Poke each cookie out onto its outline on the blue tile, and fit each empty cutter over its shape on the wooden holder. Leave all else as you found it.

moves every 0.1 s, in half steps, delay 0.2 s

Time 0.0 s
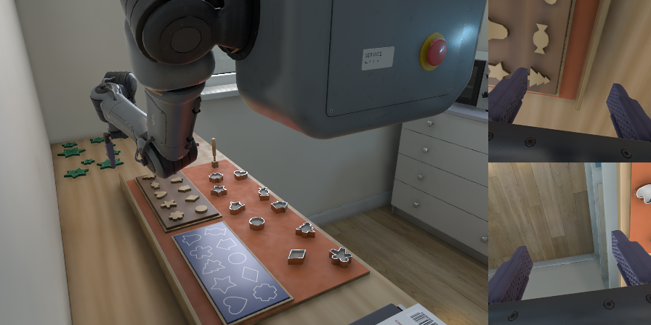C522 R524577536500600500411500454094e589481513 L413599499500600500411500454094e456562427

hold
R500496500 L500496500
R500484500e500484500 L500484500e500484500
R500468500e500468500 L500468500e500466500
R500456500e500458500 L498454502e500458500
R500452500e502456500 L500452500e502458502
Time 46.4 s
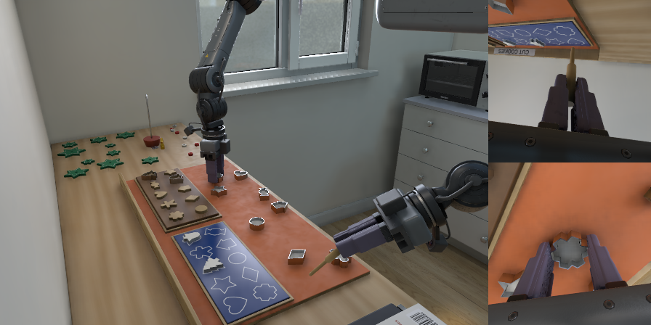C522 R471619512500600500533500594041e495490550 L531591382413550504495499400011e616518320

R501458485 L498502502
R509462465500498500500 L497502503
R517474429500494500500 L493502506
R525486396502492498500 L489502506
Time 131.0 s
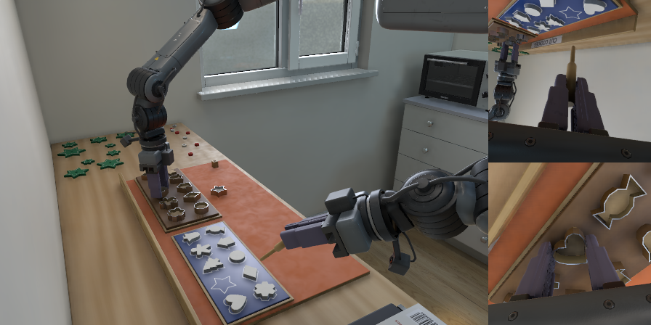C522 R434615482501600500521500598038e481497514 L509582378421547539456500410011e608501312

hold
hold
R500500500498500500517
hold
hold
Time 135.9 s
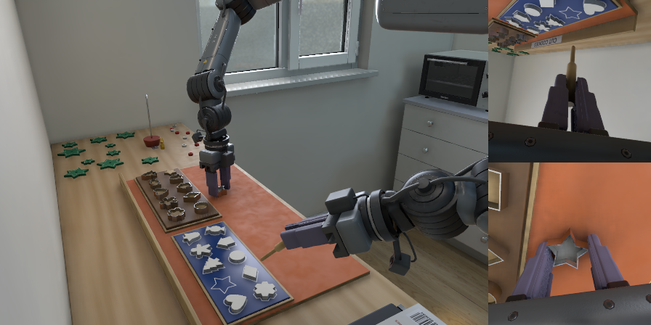C522 R475619490501600500560500580043e490496540 L509582378421547539456500410011e608501312

R503462465 L497508505
R505474429500496500500 L495514507
R509486398500494500500e465510424 L492518510
R509494381500494500500 L490520510
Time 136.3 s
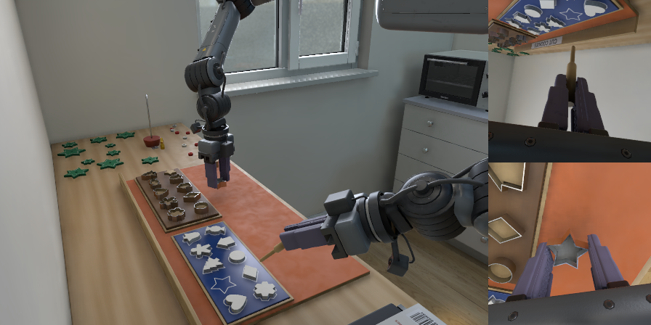C522 R475610484500600500559500581043e490493541 L509584379421546539456500410011e607502312

R511498379500494500500 L488522511
R513502379500494500500 L486520513
R510500377500492500500 L484518512
R508498377500492500500e492514387 L483516514
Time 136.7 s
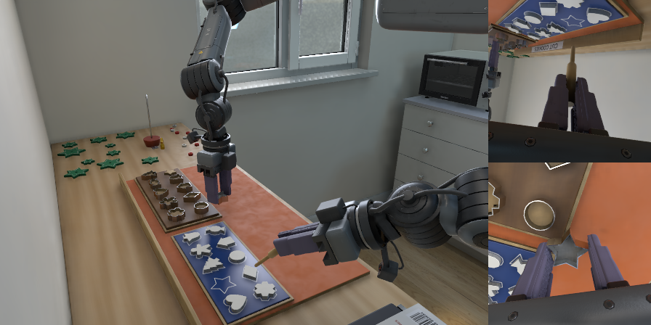C522 R477609458500600500555500584043e483497522 L507588381421546539456500410011e604506314

R509500379500494500500e500510385 L483516514
R509500379500494500500 L480514512
R511500379500494500500 L480512512
R511500379500494500500 L480510512e474508512
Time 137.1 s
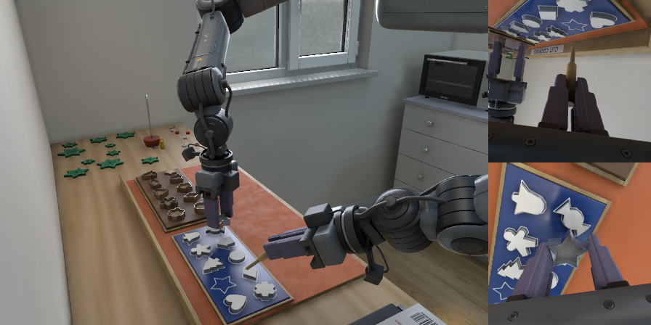C522 R479609431501600500550500586043e481501497 L502592384421546539456500410011e599509317

R510500383498494500500 L480510512
R507508398498494502500 L480506510
R507518421500496502500 L484504510
R506520450 L491504504
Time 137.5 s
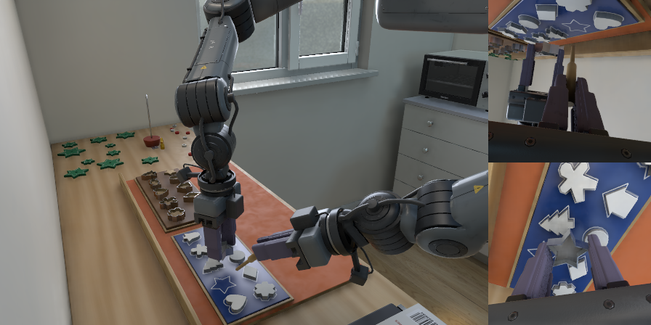C522 R481609404501600500546500589043e487503471 L498594387421546539456500410011e594511320

R501516475498498500500 L497502503
R499510494 L498500502
hold
hold
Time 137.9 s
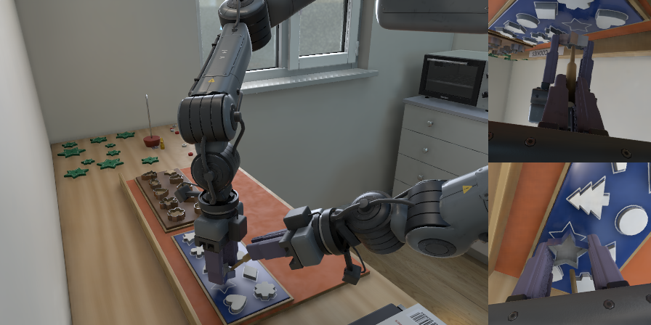C522 R482613395500600500544500590043e496506457 L496595388421547539456499410011e592512321

R498500500
hold
R500502500 L496504501
R500508500500502500500 L493510504
R500512500 L489514506
R502512500502502500500 L487518507
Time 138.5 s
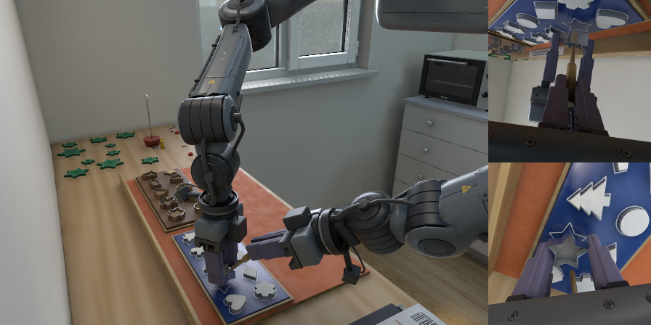C522 R482613395500600499544500590043e496507457 L496595388421547539456499410011e592513322

R500508498 L487520507
L489518504
L491514504
R500500502 L491512504
